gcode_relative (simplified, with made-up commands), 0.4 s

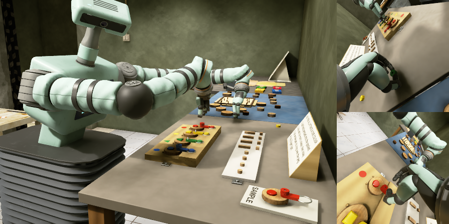R 527 131 864, 0 0 -100, 2 100 0, 16, tips 14 20 91, 14 59 92, 5 37 63. L 614 355 815, -1 0 -100, -6 100 0, 6, tips 15 -25 90, 15 -51 92, 5 -36 58. Base. Camera 776 -846 1118, -35 91 -23, 93 37 1

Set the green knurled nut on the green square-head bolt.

T1 G91 G1 X0.0 Y-62.3 Z34.5 A0.0 B0.0 C0.0 S15.4
T2 G91 G1 X-14.6 Y-64.3 Z39.6 A-0.2 B0.0 C-0.7 S3.7
